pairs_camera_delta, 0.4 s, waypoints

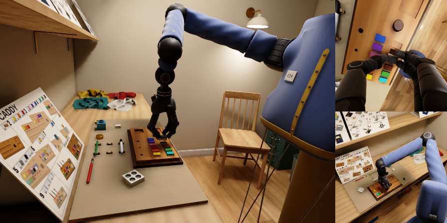R -23 99 856, -5 90 42, 83 -20 52, 21, tips 0 -21 176, 15 19 176, -15 24 178. Base. Camera 1237, 8 -95 -30

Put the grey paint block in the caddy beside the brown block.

position x=+7 y=+18 z=-4 rotation rx=-0.1 ry=+0.0 rz=-0.5 grip=-15 thumb thumb_x=+0 thumb_y=+5 thumb_z=-2 index index_x=+0 index_y=+0 index_z=+0 middle middle_x=+0 middle_y=-7 middle_z=-2 | base forward=+0 left=+0 turn_left=+0.1
